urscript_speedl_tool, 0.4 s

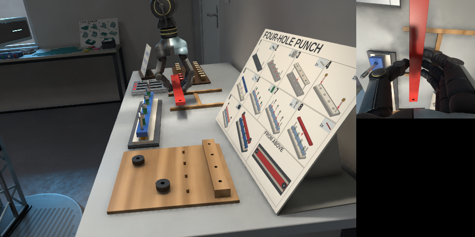R -28 292 972, 6 100 1, 100 -6 7, 26, tips 0 -26 175, 30 23 178, 0 24 178, -30 23 178. Base. Camera 360, -3 40 91, 100 8 0

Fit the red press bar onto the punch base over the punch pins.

speedl(in_tool([-0.046, -0.026, -0.074, 0.04, 0.00, 0.01]), a=5)
rq_move(236)
set_thumb([0.000, 0.000, 0.000])
set_index([0.000, 0.000, 0.000])
set_middle([0.000, 0.000, 0.000])
set_ring([0.000, 0.000, 0.000])
set_base([0.000, 0.000, 0.000])
